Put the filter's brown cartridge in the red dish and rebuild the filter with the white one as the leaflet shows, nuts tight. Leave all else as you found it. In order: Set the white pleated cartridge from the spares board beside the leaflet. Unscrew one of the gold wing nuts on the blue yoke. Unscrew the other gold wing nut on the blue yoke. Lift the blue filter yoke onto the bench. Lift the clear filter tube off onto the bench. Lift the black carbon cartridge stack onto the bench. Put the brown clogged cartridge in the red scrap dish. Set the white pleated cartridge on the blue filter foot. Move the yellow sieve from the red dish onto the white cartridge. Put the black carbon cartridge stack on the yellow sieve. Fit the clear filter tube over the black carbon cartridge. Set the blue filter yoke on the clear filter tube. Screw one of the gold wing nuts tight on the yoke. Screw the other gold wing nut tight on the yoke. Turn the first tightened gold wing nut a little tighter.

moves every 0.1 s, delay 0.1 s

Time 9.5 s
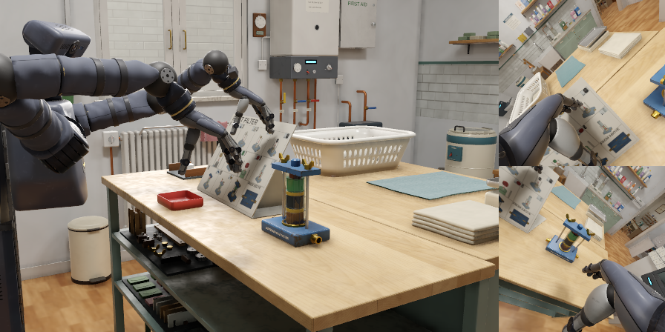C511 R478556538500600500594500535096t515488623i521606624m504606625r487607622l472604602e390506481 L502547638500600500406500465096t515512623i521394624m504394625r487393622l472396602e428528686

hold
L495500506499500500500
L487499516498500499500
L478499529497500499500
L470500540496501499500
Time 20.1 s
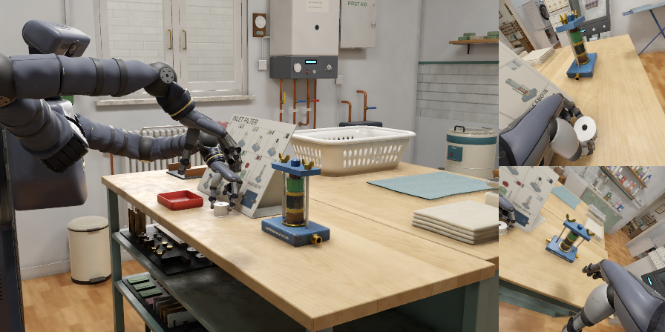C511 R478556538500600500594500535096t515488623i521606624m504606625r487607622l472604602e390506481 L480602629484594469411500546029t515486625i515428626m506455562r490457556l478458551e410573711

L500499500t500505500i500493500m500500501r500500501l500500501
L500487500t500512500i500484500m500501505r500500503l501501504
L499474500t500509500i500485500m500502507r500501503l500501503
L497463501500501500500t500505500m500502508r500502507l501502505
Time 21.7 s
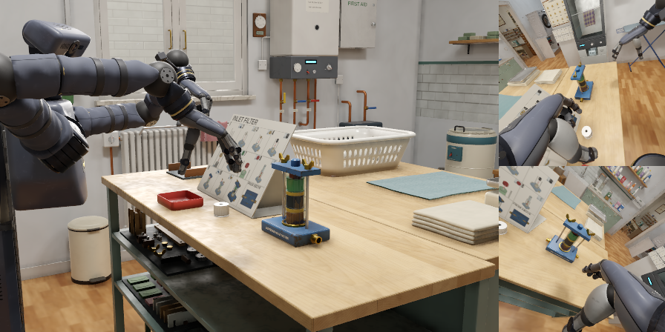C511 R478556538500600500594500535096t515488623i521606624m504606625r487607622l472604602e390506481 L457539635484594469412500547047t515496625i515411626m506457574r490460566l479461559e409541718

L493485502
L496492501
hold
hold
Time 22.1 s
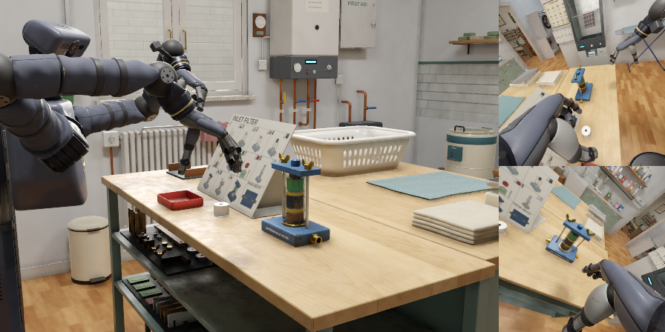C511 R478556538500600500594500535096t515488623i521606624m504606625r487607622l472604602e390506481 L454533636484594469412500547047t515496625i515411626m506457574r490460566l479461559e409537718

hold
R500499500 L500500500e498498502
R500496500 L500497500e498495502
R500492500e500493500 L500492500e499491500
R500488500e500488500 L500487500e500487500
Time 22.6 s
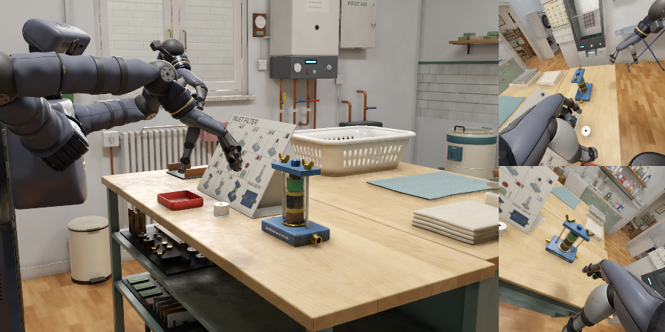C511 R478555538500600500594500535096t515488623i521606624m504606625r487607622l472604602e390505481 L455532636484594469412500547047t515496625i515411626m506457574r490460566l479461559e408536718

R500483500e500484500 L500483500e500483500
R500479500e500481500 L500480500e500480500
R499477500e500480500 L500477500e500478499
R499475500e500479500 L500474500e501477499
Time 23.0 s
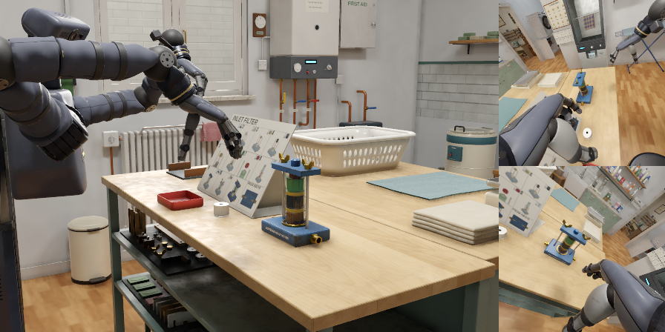C511 R478547538500600500594500535096t515488623i521606624m504606625r487607622l472604602e390499481 L455525636484594469412500547047t515496625i515411626m506457574r490460566l479461559e408529718

R500476500e500478500 L500476500e500478499
R500477500e500478500 L500478500e500478500
R500478500e500478500 L500479500e500479500
R500479501e500478500 L499479500e500479501
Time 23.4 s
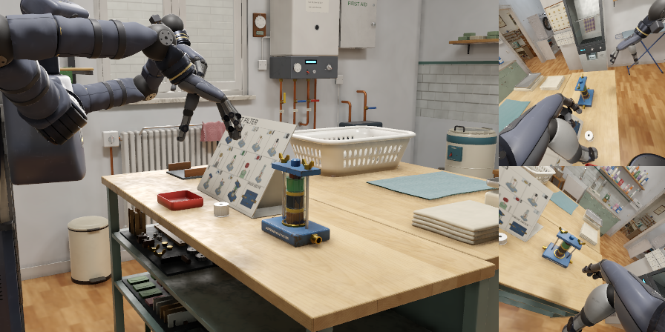C511 R478536538500600500594500535096t515488623i521606624m504606625r487607622l472604602e390489481 L455514635484594469412500547047t515496625i515411626m506457574r490460566l479461559e409519718

R500479500e500479500 L499479500e499479501
R500479500e500480500 L500478501e500479500
R500480500e500480500 L500479501e500480500
R500481500e500480500 L500481500e500481500
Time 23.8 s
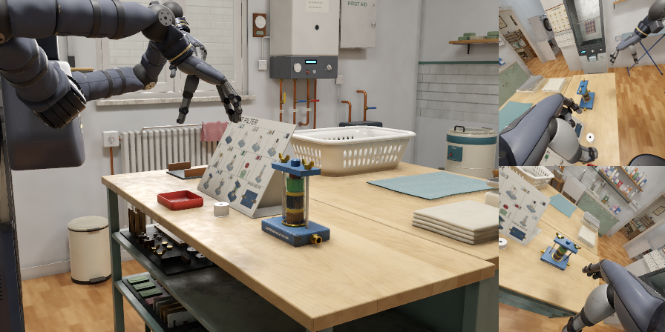C511 R478527538500600500594500535096t515488623i521606624m504606625r487607622l472604602e390480481 L455504636484594469412500547047t515496625i515411626m506457574r490460566l479461559e409509718

R500481500e500480500 L500482500e500481500
R500479500e500480500 L500480500e500480500
R499479500e500480500 L500479500e500479500
R499479500e500479500 L500478500e500479500
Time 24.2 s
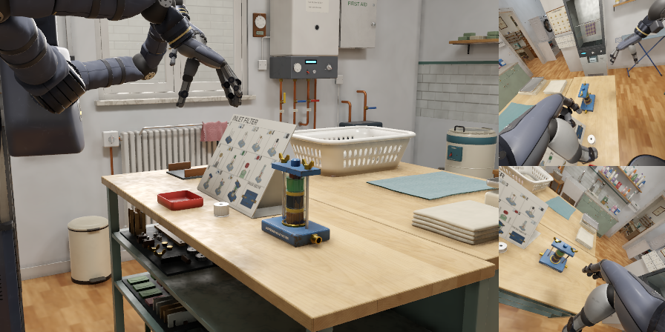C511 R478518538500600500594500535096t515488623i521606624m504606625r487607622l472604602e390471481 L455496636484594469412500547047t515496625i515411626m506457574r490460566l479461559e409501718

R500480500e500479500 L500480500e500480500
R500479500e500480500 L500480500e500480500
R500480500e500480500 L500481500e500480500
R500480501e500479500 L499479500e500479500
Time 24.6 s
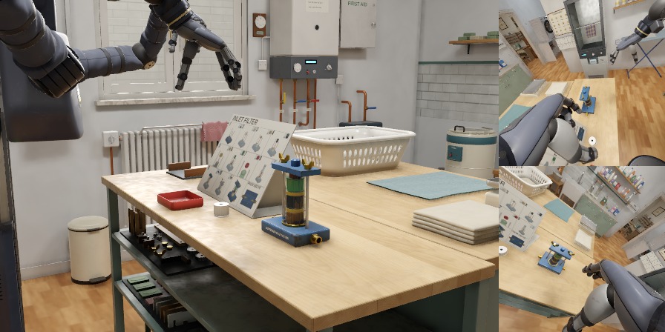C511 R478509538500600500594500535096t515488623i521606624m504606625r487607622l472604602e390462481 L455487636484594469412500547047t515496625i515411626m506457574r490460566l479461559e409492718

R500480500e500479500 L499479500e500479500
R500479500e500480500 L500479500e500480500
R500480500e500481500 L500481500e500481500
R500482500e500481500 L500482500e500481500
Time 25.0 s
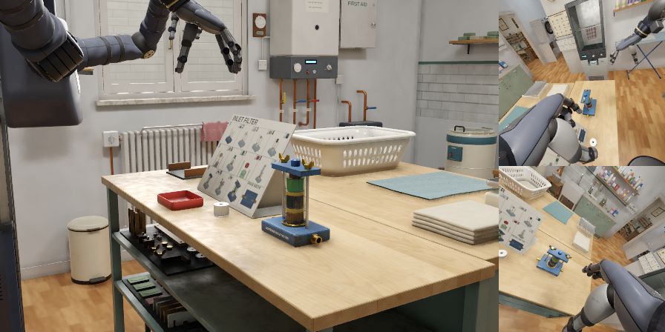C511 R478500538500600500594500535096t515488623i521606624m504606625r487607622l472604602e390453481 L455478636484594469412500547047t515496625i515411626m506457574r490460566l479461559e409483718

R500481500e500481500 L500481500e500481500
R499481500e500481500 L500481500e500481500
R499481500e500480500 L500481500e500481501
R500480500e500479500 L499480500e499480501
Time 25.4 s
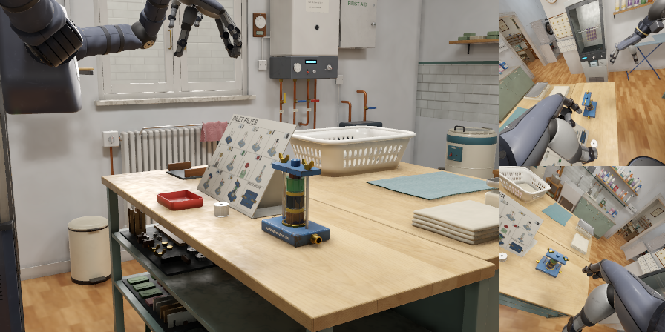C511 R478491538500600500594500535096t515488623i521606624m504606625r487607622l472604602e390443481 L455469635484594469412500547047t515496625i515411626m506457574r490460566l479461559e409472718

R500481500e500480500 L499481501e499481501
R500485500e500481500 L500484501e499483501
R500489501e500484500 L500489500e499487501
R500493501e500491500 L500494500e500492501
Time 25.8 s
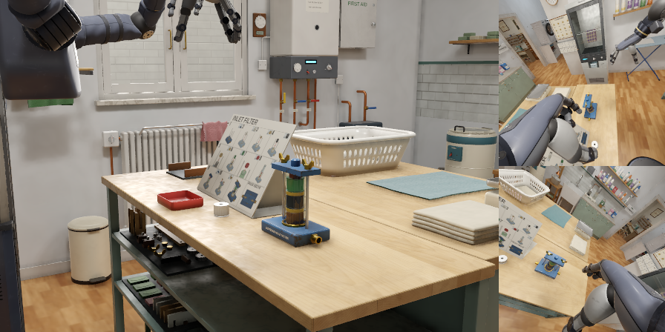C511 R478484538500600500594500535096t515488623i521606624m504606625r487607622l472604602e390434481 L454462636484594469412500547047t515496625i515411626m506457574r490460566l479461559e408465718

R500497500 L500497500
hold
hold
L500499500
hold
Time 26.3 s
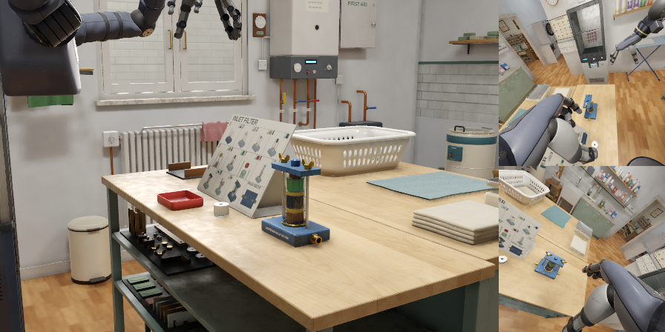C511 R478484538500600500594500535096t515488623i521606624m504606625r487607622l472604602e390434481 L455461636484594469412500547047t515496625i515411626m506457574r490460566l479461559e408464718

B500500502
B500500512
B500500529
R500499502 B500500546
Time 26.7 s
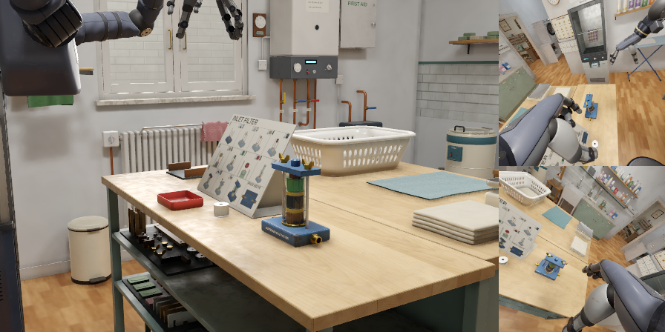C511 R479484540500600500593500537096t515488623i521606624m504606625r487607622l472604602e392434482 L454461637484594469411500545047t515496625i515411626m506457574r490460566l479461559e407464719

R500499504 L499500504 B500500557
B500500560
B500500555
B500500543
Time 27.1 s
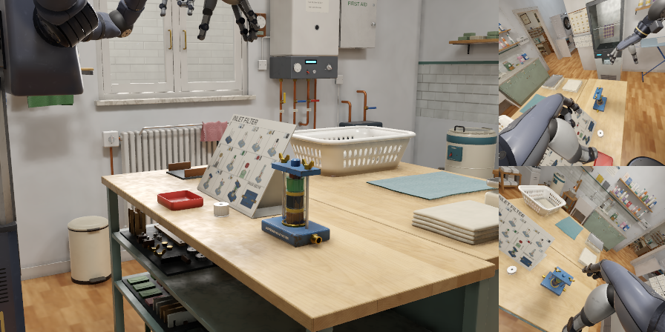C511 R488484563500600500585500552096t515488623i521606624m504606625r487607622l472604602e410434489 L446461655490594467404500529047t515496625i515411626m506457574r490460566l479461559e387464726

L500499497 B500500526
R500500496 L501499496
R501500496
L501500498
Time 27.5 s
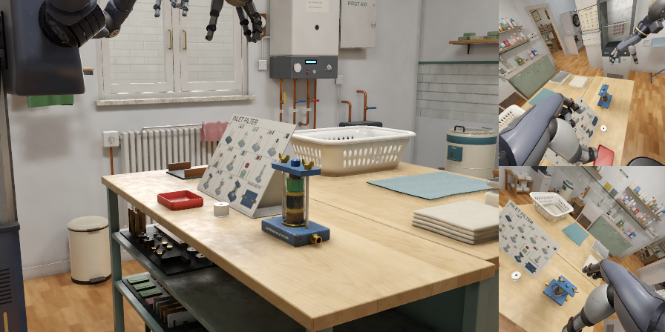C511 R489483572500600500582500558096t515488623i521606624m504606625r487607622l472604602e420434494 L442461660492594466403500523047t515496625i515411626m506457574r490460566l479461559e376464728

R500500500
hold
hold
hold
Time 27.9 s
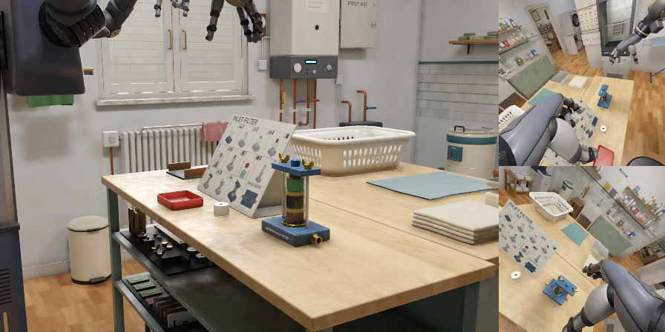C511 R490484571500600500582500557096t515488623i521606624m504606625r487607622l472604602e419434494 L442461660492594466403500523047t515496625i515411626m506457574r490460566l479461559e377464728

hold
hold
R509508499500501500500
R519517499500502500500
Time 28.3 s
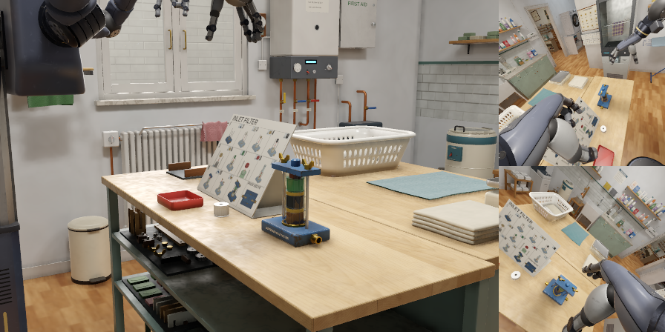C511 R490484571500600500582500557096t515488623i521606624m504606625r487607622l472604602e419434494 L442461660492594466403500523047t515496625i515411626m506457574r490460566l479461559e377464728

R531524498500504500500
R540527497500506500500
R545529496500507500500
R546530495500507499500
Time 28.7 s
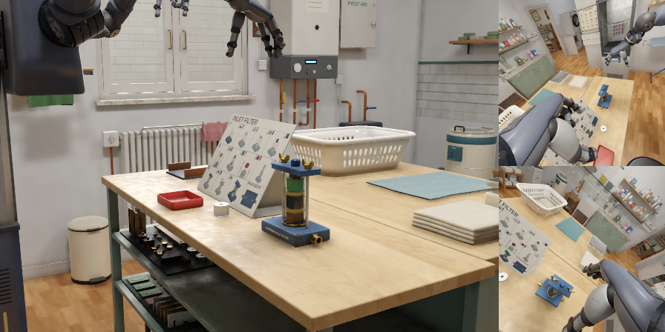C511 R504494570499600500586500551096t515488623i521606624m504606625r487607622l472604602e429436496 L442461660492594466403500523047t515496625i515411626m506457574r490460566l479461559e377464728

R544531496500508499500e534517510
R542532498500508499500e534521511
R540535500500508499500e533526511
R539537501500508499500e531532511
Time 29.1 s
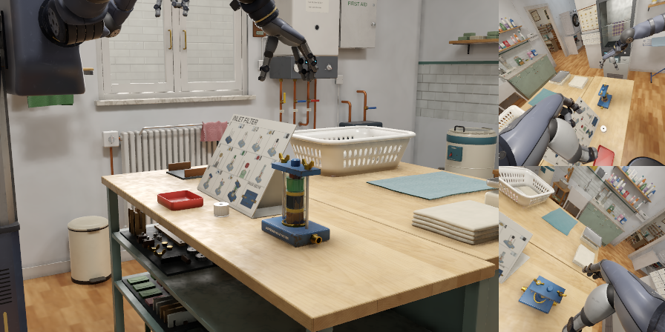C511 R523508568499600500591501542096t515488623i521606624m504606625r487607622l472604602e445444500 L442461660492594466403500523047t515496625i515411626m506457574r490460566l479461559e377464728

R534537500500508499500e527519515
R530536500500508499500e524493525
R527537503500507499500e526484533
R525541506500506499500e528494535
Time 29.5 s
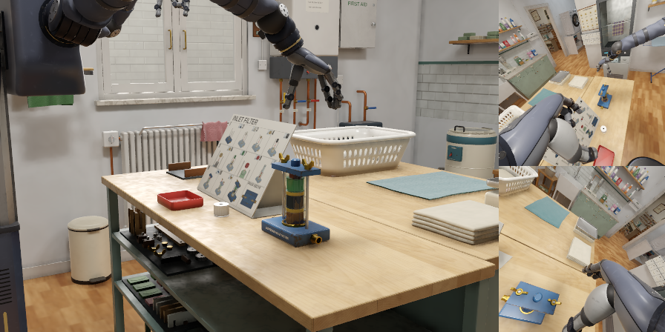C511 R538525568499600500595501530096t515488623i521606624m504606625r487607622l472604602e457450508 L443461659492594466403500523047t515496625i515411626m506457574r490460566l479461559e377464728

R521540507500506499500
R517536506501505499500
R511528504501504499500
R505519502500503499500
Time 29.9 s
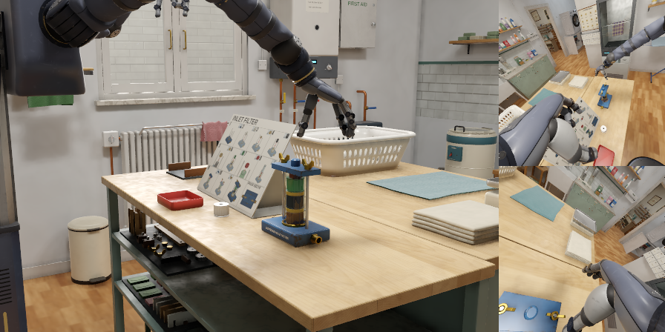C511 R546543571499600500598501522096t515488623i521606624m504606625r487607622l472604602e469451524 L443461660492594466403500523047t515496625i515411626m506457574r490460566l479461559e377464728

R502510501500502499500
hold
hold
hold
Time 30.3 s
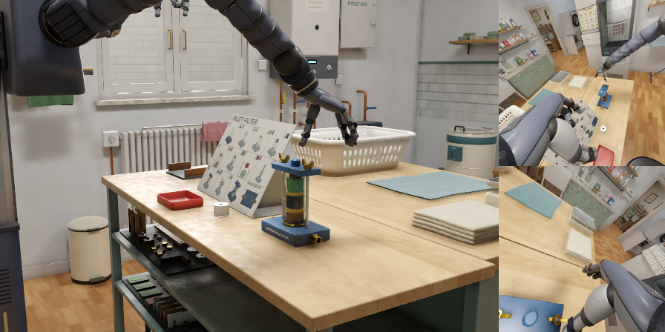C511 R547546571500600500598500520096t515488623i521606624m504606625r487607622l472604602e471452525 L442461660492594466403500523047t515496625i515411626m506457574r490460566l479461559e377464728

hold
hold
hold
Ri501500500r500489501l500498501
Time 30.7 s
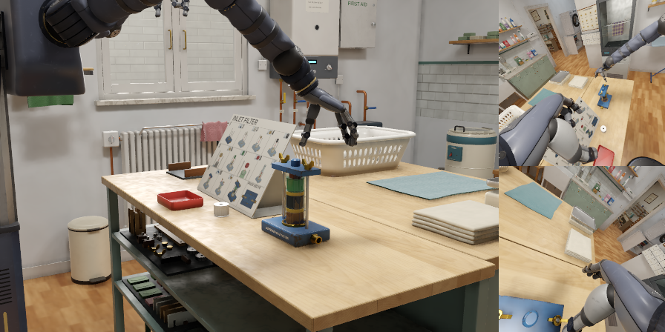C511 R547546571500600500598500520096t515488623i521606624m504606625r487607622l472604602e471452525 L442461660492594466403500523047t515496625i515411626m506457574r490460566l479461559e377464728

Ri502500500m501500500r500458494l502476507
Rm502500500r502436467l506446496
Ri502500500m502500500r503448447l507438468
Rr502475453l504461454
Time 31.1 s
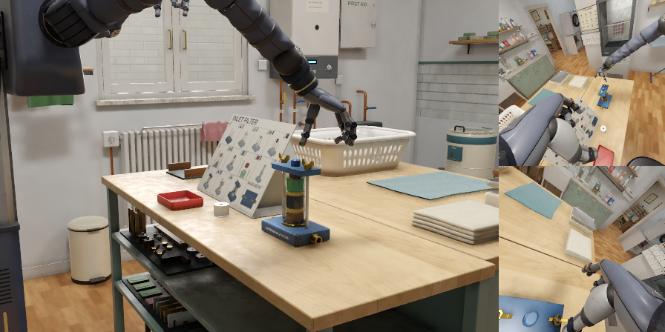C511 R547546571500600500598500520096t515488623i523606624m505606625r488551604l476564606e471452525 L442461660492594466403500523047t515496625i515411626m506457574r490460566l479461559e377464728

Rl502488462
Rr500500493
Rt500501500i500499500m500499500r500501497l501500495
R499502498t500509501i500488501m500491500l500500498
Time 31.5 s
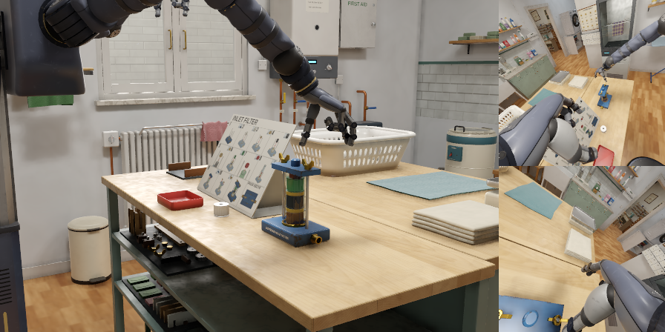C511 R547546571500600500598500520096t515488623i524605624m506606625r490540568l479539561e471452525 L442461660492594466403500523047t515496625i515411626m506457574r490460566l479461559e377464728

R497506496t500511501i500492501m500488500
R496508494t500508501i500494500m500488500l500500499
R496508494t500505500i500496500m500495500
R497509494t500505501i500497500
